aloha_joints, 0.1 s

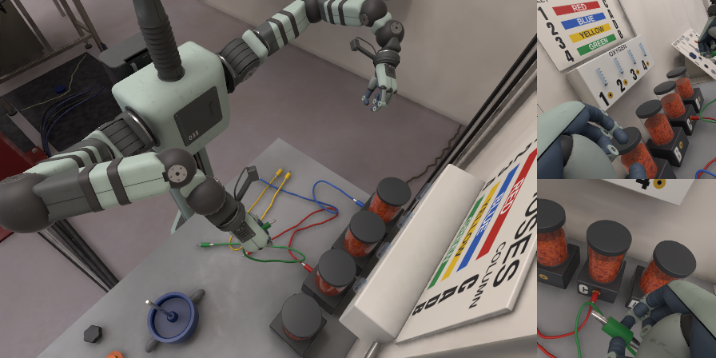R joints 137 43 65 117 61 -13 15, 468 -121 225, -16 49 -86, 91 -26 -32, 4, tips 15 26 90, 15 46 93, 6 38 53, -8 37 47. L joints 151 77 46 97 44 -47 -75, 467 303 284, -2 -53 -85, -76 57 -33, 14, tips 14 -21 90, 14 -58 92, 6 -36 63, -8 -34 55. Torso joints 730. Base. Camera 675 -316 861, -38 40 -83, 75 66 -3
[2.640, 1.352, 0.809, 1.690, 0.769, -0.827, -1.303, 0.17, 0.014, -0.021, 0.090, 0.014, -0.058, 0.092, 0.006, -0.036, 0.063, -0.008, -0.034, 0.055, 2.384, 0.754, 1.139, 2.037, 1.064, -0.227, 0.268, 0.05, 0.015, 0.026, 0.090, 0.015, 0.046, 0.093, 0.006, 0.038, 0.053, -0.008, 0.037, 0.047, 0.730, 0.000, 0.000, 0.000]

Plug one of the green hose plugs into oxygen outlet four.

[2.640, 1.353, 0.808, 1.690, 0.769, -0.827, -1.304, 0.17, 0.014, -0.021, 0.090, 0.014, -0.059, 0.091, 0.006, -0.037, 0.062, -0.008, -0.034, 0.055, 2.363, 0.623, 1.140, 1.852, 1.150, -0.286, 0.498, 0.00, 0.017, 0.037, 0.085, 0.018, 0.033, 0.085, 0.006, 0.038, 0.053, -0.008, 0.037, 0.047, 0.730, 0.000, 0.000, 0.000]
